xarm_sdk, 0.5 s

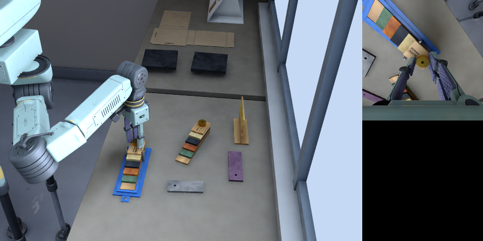R 558 -10 75, 0 0 -100, -75 66 0, 34. Base. Camera 885 -1007 971, -14 77 -62, 98 19 2
arm.set_servo_cartesian([558.3, -10.2, 75.2, 179.9, 0.1, -131.5])
arm.set_gripper_position(238)
base.move(0.0, 0.0, 0.0)

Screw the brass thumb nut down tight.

arm.set_servo_cartesian([558.5, -10.0, 74.9, 179.9, 0.1, -175.3])
arm.set_gripper_position(111)
